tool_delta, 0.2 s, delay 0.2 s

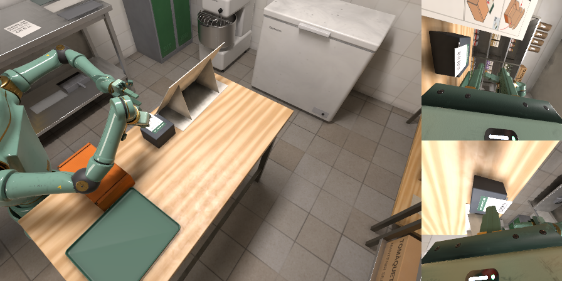R -287 750 623, 5 91 41, -99 0 11, 0. L -341 749 774, 84 -1 -55, -1 -100 -1, 35. Base. Camera 911, 0 81 59, 100 0 0

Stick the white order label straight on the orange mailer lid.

R500500500 L491498513500493500500 B500500500
